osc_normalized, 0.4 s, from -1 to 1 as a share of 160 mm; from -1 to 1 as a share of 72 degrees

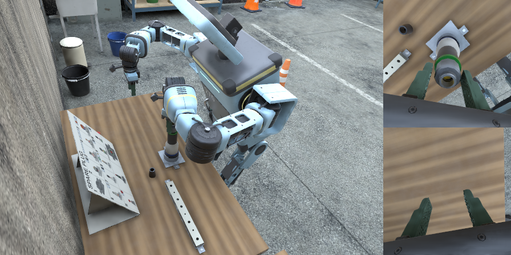R 411 -339 167, 0 -1 -100, -1 -100 1, 52. L 335 41 208, 1 0 -100, -81 -59 -1, 46. Base. Camera 669 788 954, -37 -64 -67, -90 43 8

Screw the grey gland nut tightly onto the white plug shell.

[0.000, 0.000, 0.000, 0.000, 0.000, 0.000, 0.05, -0.003, 0.002, 0.001, -0.005, -0.001, 0.648, 0.17, 0.000, 0.000, 0.000]
